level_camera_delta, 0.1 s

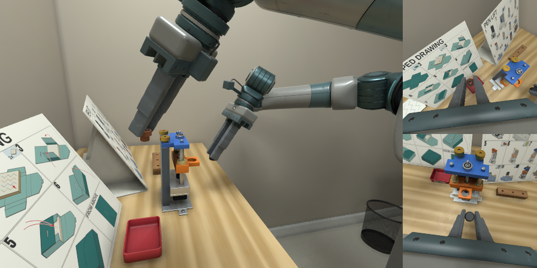R 46 229 574, -50 86 -13, -24 0 97, 27. L -97 85 334, -51 84 18, 35 1 94, 22. Base. Camera 358, 1 28 96, 100 -4 0

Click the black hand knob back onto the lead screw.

R490439488500500500473 L500500500500500500478 B500500500
